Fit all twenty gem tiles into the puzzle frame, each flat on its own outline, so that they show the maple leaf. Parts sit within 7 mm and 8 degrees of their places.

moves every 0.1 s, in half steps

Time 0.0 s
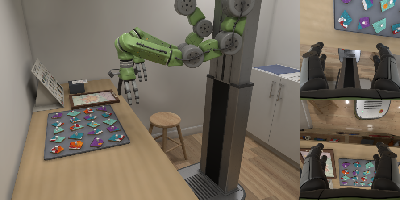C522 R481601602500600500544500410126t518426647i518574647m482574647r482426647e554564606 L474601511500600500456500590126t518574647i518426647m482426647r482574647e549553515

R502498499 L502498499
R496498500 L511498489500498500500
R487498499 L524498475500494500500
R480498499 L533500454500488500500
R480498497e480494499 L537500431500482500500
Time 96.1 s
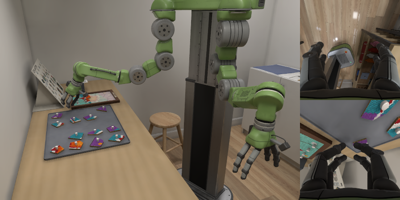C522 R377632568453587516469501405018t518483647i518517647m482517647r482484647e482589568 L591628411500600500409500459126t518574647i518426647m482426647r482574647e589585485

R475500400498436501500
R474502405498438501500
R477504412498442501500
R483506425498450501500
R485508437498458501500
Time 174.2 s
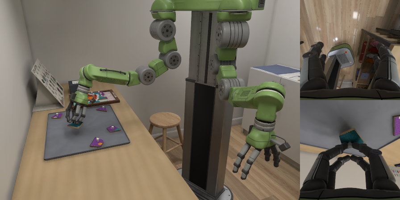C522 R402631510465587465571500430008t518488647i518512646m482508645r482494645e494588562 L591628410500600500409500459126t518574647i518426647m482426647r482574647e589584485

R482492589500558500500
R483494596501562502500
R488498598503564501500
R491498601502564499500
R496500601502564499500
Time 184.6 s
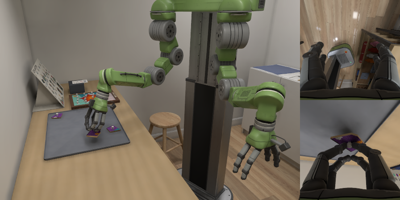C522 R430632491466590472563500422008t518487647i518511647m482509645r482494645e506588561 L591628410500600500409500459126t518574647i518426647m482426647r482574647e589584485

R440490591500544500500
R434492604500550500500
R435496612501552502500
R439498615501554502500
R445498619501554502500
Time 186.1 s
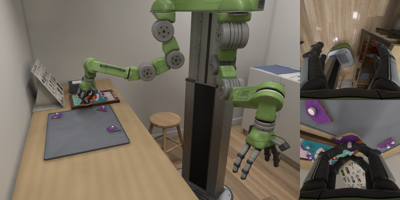C522 R399630585468590531431500428008t518487647i518511647m482508645r482494645e495585571 L591628411500600500409500459126t518574647i518426647m482426647r482574647e589584485

R512498631501556502500
R516498631502554499500
R520498630502554499500
R526498630502552499500
R532498627503552501500
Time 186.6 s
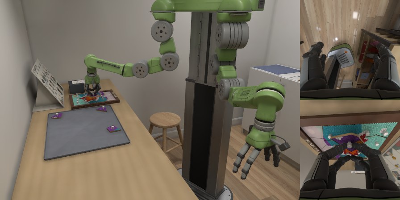C522 R404630620486589543405500469008t518487647i518511647m482508645r482494645e488582579 L591628411500600500409500459126t518574647i518426647m482426647r482574647e589584485

R538500625503552501500
R542502625502550499500
R542504619500546500500
R542506610500544500500
R539514592503538501500
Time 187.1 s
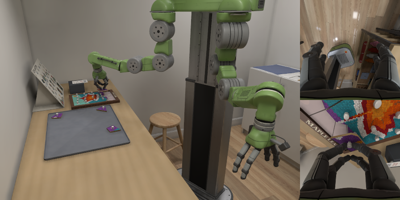C522 R413631649504589545400500509008t518487647i518511647m482508645r482494645e480579591 L591628411500600500409500459126t518574647i518426647m482426647r482574647e589584485

R534518573503530501500
R522526543502520499500
R509528518500510500500
R503520503t500504498i500494498m500499499r500502499
Ri500495498r500501499
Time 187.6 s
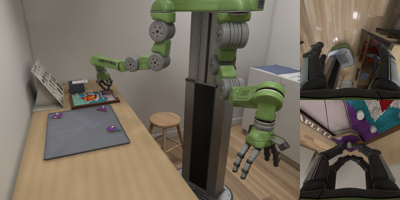C522 R419638662514589543404500529008t518487647i518511647m482508645r482494645e478578596 L590628411500600500409500459126t518574647i518426647m482426647r482574647e589584485

R502498499
Rm500498500
hold
hold
R502502499501500504500
R504504499502498506500
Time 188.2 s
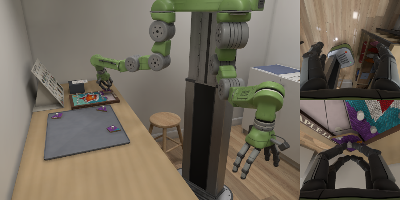C522 R419638662512589544404499529008t518488646i518512647m482508645r482494645e478579596 L590628411500600500409500459126t518574647i518426647m482426647r482574647e589584485

R504506499
R504506499
R502510499
R503512501
R503508503
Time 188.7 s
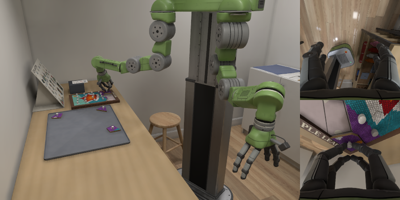C522 R420640662511589544404498528008t518488646i518512647m482508645r482494645e479580595 L591628411500600500409500459126t518574647i518426647m482426647r482574647e589584485

R503504503
R503502503
Rt500503499i500495499m500499500
R503500501t500501500i500498500r500501500
Rt500499500i500501500m500501500r500499500
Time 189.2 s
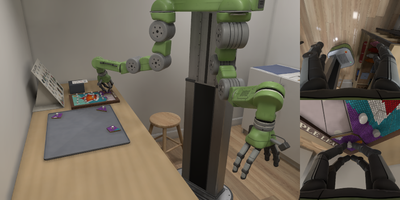C522 R420641662511589545404498528009t518487646i518512647m482508646r482494645e479581595 L591628411500600500409500459126t518574647i518426647m482426647r482574647e589584485

Rt500499500m500501500r500498500
Rt500498500i500502500m500502500r500498500
Rt500497500i500503500m500503500r500497500
Rt500497500i500503500m500504500r500496500
Rt500499500i500503500m500505501r500493501
R502496499m500505501r500494501
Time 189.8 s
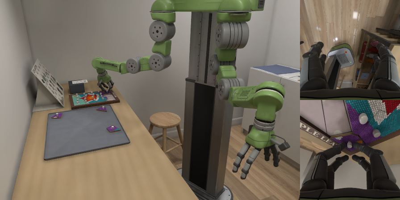C522 R420641662511589545404498528017t518483647i518516647m482513646r482487646e479581595 L590628411500600500409500459126t518574647i518426647m482426647r482574647e589584485

R502482499r500495501
R499466496500498500500i500501499m500503500
R491460478500486500500t500499500i500500499
R481466454500470500500m500501500
R470478432500456500500r500499500
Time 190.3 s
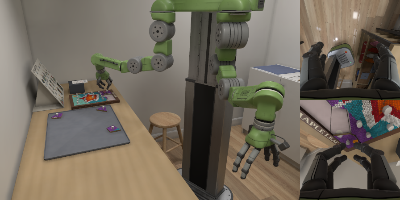C522 R416634656504589546401497514018t518483647i518517646m482517646r482484646e481580592 L590628411500600500409500459126t518574647i518426647m482426647r482574647e589584485

R461488419499446498500
R457496410499440498500
R453498405497436499500
R450500404497436499500
R450500404500436500500
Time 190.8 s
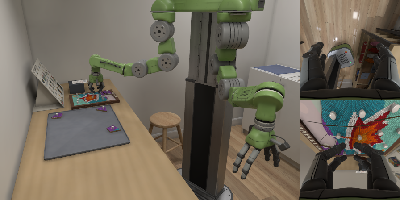C522 R403633631481589541409499459018t518483647i518517646m482517646r482483646e488583583 L591628411500600500409500459126t518574647i518426647m482426647r482574647e589584485

R450498402498436501500
R448498404498436501500
R448496404498436501500
R448498404500434500500
R447496405500434500500
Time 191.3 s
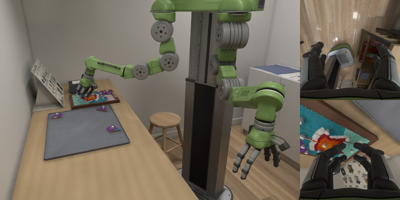C522 R389633605462589524447500415018t518483647i518517646m482517646r482483646e489585578 L591628411500600500409500459126t518574647i518426647m482426647r482574647e589584485

R447498405499436498500
R445500406497436499500
R443500407498436501500
R442500409498436501500
R441500412500436500500
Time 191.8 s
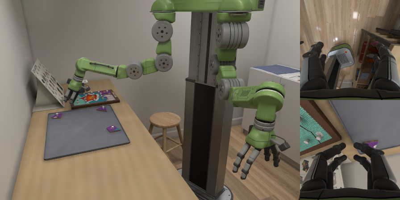C522 R373633579456590499502500400018t518483647i518517646m482517646r482483646e479583575 L591628411500600500409500459126t518574647i518426647m482426647r482574647e589584485

R441498418500438500500
R442498426500442500500
R447500439500450500500
R455504452498458501500
R469512467498470501500
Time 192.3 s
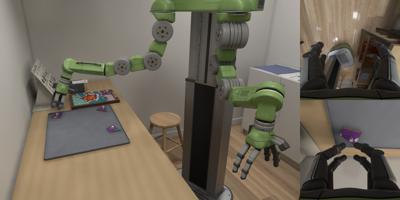C522 R359634562461590480546500411018t518483647i518517646m482517646r482483646e462577573 L590628411500600500409500459126t518574647i518426647m482426647r482574647e589584485

R481518480500480500500
R492514490
hold
hold
hold
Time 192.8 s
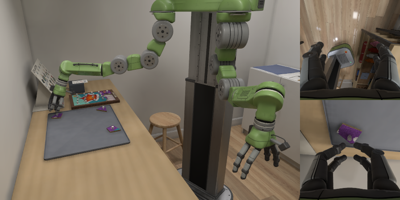C522 R358637560463590478551500414018t518483647i518517646m482517646r482483646e458575573 L591628411500600500409500459126t518574647i518426647m482426647r482574647e589584485

hold
hold
R503512501
R503524503
R503528503
R503520501t500503500i500498500m500498500r500502500
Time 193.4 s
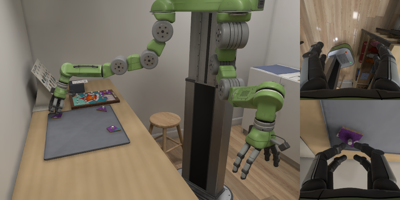C522 R358641560463590478551500414018t518483647i518517646m482517646r482483646e458576573 L590628411500600500409500459126t518574647i518426647m482426647r482574647e589584485

R502514499t500505500i500496500m500495500r500504500
R502506499t500505500i500496500
Rt500504500i500496500m500496500r500504500
R503498501t500503499i500496499m500497499r500503499
Rt500504498i500494498m500495498r500505498
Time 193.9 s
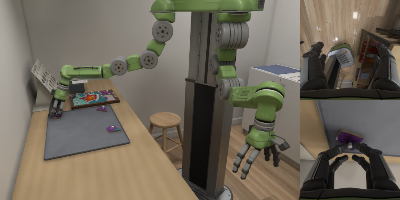C522 R358643560463590478551500414010t518488647i518513647m482512646r482488646e458577573 L590628411500600500409500459126t518574647i518426647m482426647r482574647e589584485

Ri500494497m500495498
R503494501t500505498i500493497m500495498r500505498
R503488501r500503499
R503478501i500494498
R502470499
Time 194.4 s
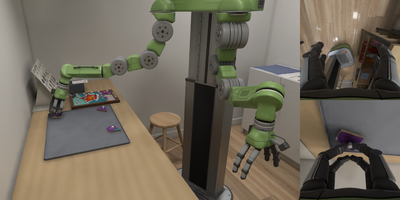C522 R358641560463590478551500414008t518488646i518512646m482507644r482492644e458576573 L590628411500600500409500459126t518574647i518426647m482426647r482574647e589584485

R502462499
R502464499
R503474501
hold
hold
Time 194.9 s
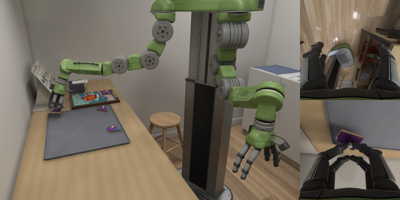C522 R358635560463590478551500414008t518488646i518512646m482507644r482492644e459575573 L591628411500600500409500459126t518574647i518426647m482426647r482574647e589584485

hold
R506490509500512500500
R512482519500524500500
R524480531500536500500
R530484542500546500500
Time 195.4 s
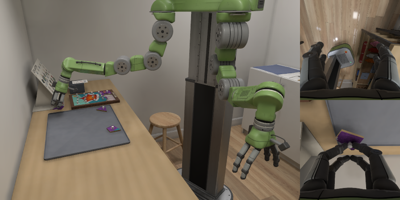C522 R361632565459590485533500406008t518488646i518512646m482507644r482492644e462576573 L590628411500600500409500459126t518574647i518426647m482426647r482574647e589584485

R536488552500556500500
R541492559500562500500
R543494564500564500500
R543496564500566500500
R546498566502568499500
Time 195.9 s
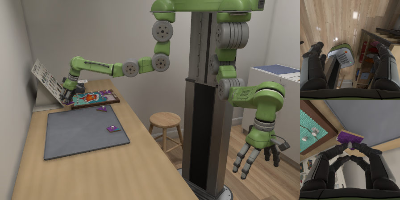C522 R370630580457590507483500401008t518488646i518512646m482507644r482492644e474580574 L591628411500600500409500459126t518574647i518426647m482426647r482574647e589584485

R546498566502568499500
R548498565500568500500
R548500565500568500500
R548500565500568500500
R547498563499568498500
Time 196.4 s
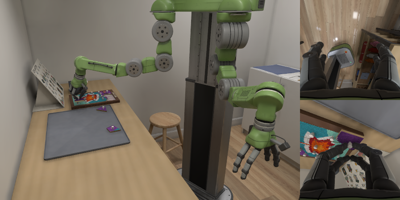C522 R383630599471590532425499434008t518488646i518512646m482507644r482492644e479580575 L591628411500600500409500459126t518574647i518426647m482426647r482574647e589584485

R549500562501566497500
R547498563502566499500
R550498564500568500500
R549498562500568500500
R550498560500568500500
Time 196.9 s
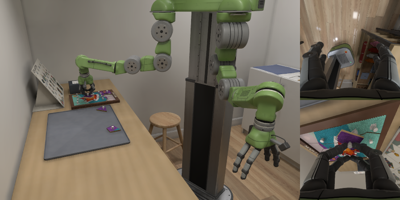C522 R397630616495590543401500488008t518488646i518512646m482507644r482492644e477577578 L591628411500600500409500459126t518574647i518426647m482426647r482574647e589584485

R550498560500568500500
R551498561500568500500
R550498560499566498500
R549500558499566498500
R547500559500568500500
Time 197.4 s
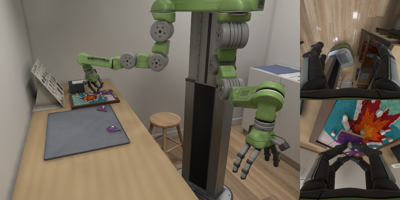C522 R410631631521590538412501547008t518488646i518512646m482507644r482492644e472571585 L591628411500600500409500459126t518574647i518426647m482426647r482574647e589584485

R549502558500568500500
R548502556500566500500
R547506552500564500500
R542508550500560500500
R536514541500552500500
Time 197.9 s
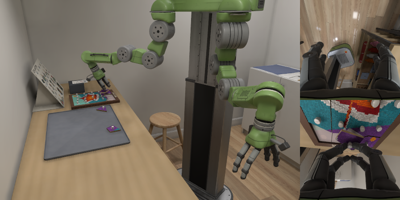C522 R422633645538590520452501588008t518488646i518512646m482507644r482492644e467564597 L590628411500600500409500459126t518574647i518426647m482426647r482574647e589584485

R527518530503540501500
R515522516503526501500
R507524506500514500500
R503516501
hold
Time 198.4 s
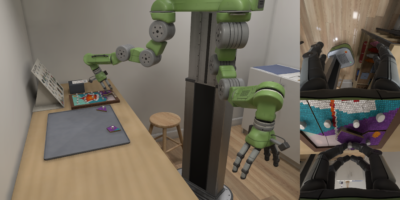C522 R425638648542590513468501595008t518488646i518512646m482507644r482492644e464564603 L590628411500600500409500459126t518574647i518426647m482426647r482574647e589584485

hold
R504498499
hold
hold
R502500499e504508499
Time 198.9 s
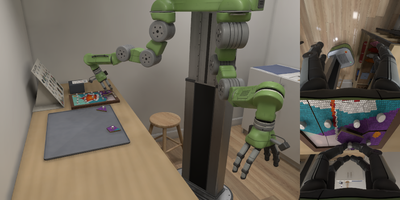C522 R425638647541590514467501595008t518488646i518512646m482507644r482492644e464564602 L590628411500600500409500459126t518574647i518426647m482426647r482574647e589584485

R504504499e505516496 Le500500500
R504506499e506518498 Le500498500
R504504499
R504508499
R503510501
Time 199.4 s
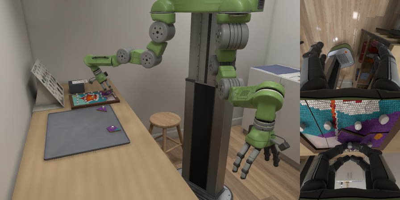C522 R425640647541590514467501595008t518488646i518512646m482507644r482492644e465567602 L590628411500600500409500459126t518574647i518426647m482426647r482574647e589584485

R503508501
R503504501
R502502499501500502500
R502500499t500503499i500495498m500499500r500501500
R502500499t500501500i500498500
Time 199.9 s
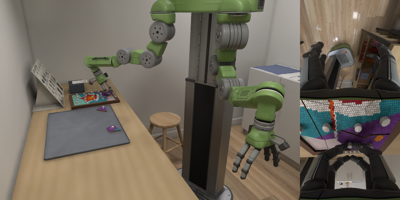C522 R425642647541590514467500595008t518488646i518512646m482507644r482492644e465568602 L590628411500600500409500459126t518574647i518426647m482426647r482574647e589584485

R503500501t500499500i500501500m500501500r500499500
R503500501t500499500m500502500
Rt500498500i500502500r500498500
Rt500498500i500503500m500503500r500497500
Rt500497500m500503500r500497500
hold
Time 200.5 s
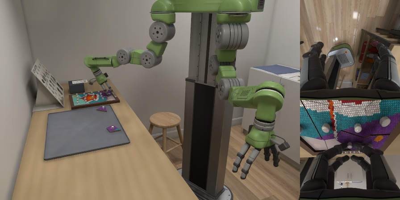C522 R425642647541590514467500595014t518485647i518515646m482510644r482490644e465568602 L590628411500600500409500459126t518574647i518426647m482426647r482574647e589584485

Rt500498500
R504498499
Ri500501500
hold
hold
R502480499t500501500e504500499
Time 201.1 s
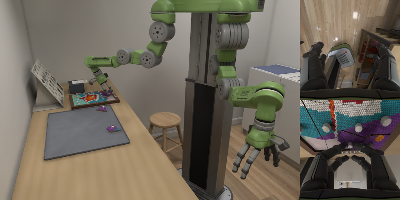C522 R425642647541590514467500595017t518483646i518516646m482511645r482489644e465568602 L590628411500600500409500459126t518574647i518426647m482426647r482574647e589584485

R502462495500498500500e510502492
R504456468500486500500t500500499m500503501r500497501e522516469
R507466437499472498500t500499500m500504501r500496501e537526446
R509476406499462498500m500504501r500496501
R507486385502456499500m500503501r500497501
